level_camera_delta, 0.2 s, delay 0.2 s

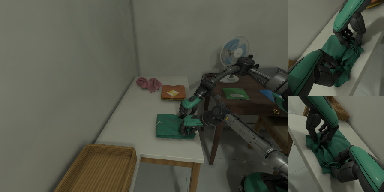R 208 533 660, -12 99 -5, -93 -13 -34, 1, tips 17 43 122, 21 59 125, 4 59 125, -13 54 122, -28 56 109. L 188 533 553, -11 99 9, 75 14 -65, 1, tips 17 -43 122, 21 -60 125, 4 -59 125, -13 -54 121, -28 -56 109. Base. Camera 553, -4 48 88, 100 9 0

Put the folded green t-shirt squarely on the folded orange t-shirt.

R530503497500500499499t500512495i499489496m500495498r500500500l500500500 L529504493499500498499t501487495i499511496m500505498r500499500l500500500
